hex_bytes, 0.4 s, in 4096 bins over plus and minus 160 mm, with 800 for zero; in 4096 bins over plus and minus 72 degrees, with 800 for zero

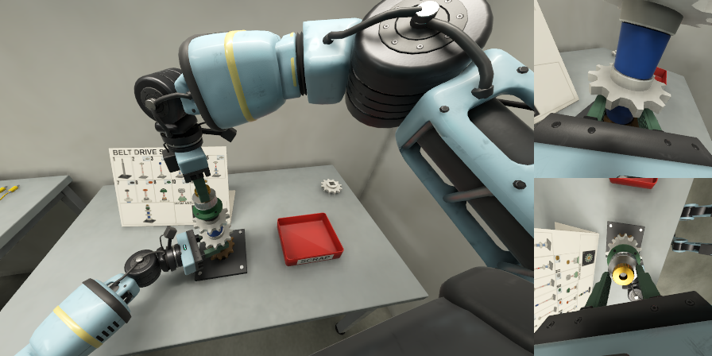R -155 290 304, 0 100 1, 48 1 -87, 44. L -144 512 309, 85 16 51, 51 0 -86, 44. Base. Head -17 40. Camera 1334, 0 64 77, 100 0 0

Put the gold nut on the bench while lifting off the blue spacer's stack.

8018048068067FB7F8F63800800800800800800B13800800800800800
